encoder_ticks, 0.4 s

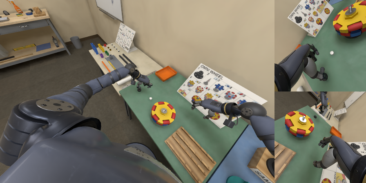R joints 39 53 -49 104 79 -60 -28, 500 -200 979, 0 0 -100, 45 89 0, 62, tips 15 8 124, 24 85 125, 6 85 125, -10 40 66, -21 39 60. L joints 34 41 -40 86 73 -61 -37, 553 204 920, 0 -2 -100, -52 85 -1, 33, tips 16 -14 109, 16 -80 110, 6 -44 74, -10 -41 66, -21 -39 60. Torso joints 819. Base. Camera 114 34 1521, 51 28 -81, 47 -88 0
2494,2654,1492,3226,2945,1366,1725,62,15,8,124,24,85,125,6,85,125,-10,40,66,-21,39,60,2434,2509,1592,3031,2875,1353,1626,33,16,-14,109,16,-80,110,6,-44,74,-10,-41,66,-21,-39,60,819,0,0,2048

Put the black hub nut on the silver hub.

2494,2654,1492,3226,2946,1366,1724,62,15,8,124,24,85,125,6,86,125,-10,40,66,-21,40,59,2483,2461,1605,2774,2980,1329,1338,33,16,-14,109,16,-80,110,6,-44,74,-10,-41,66,-21,-39,60,819,0,0,2048
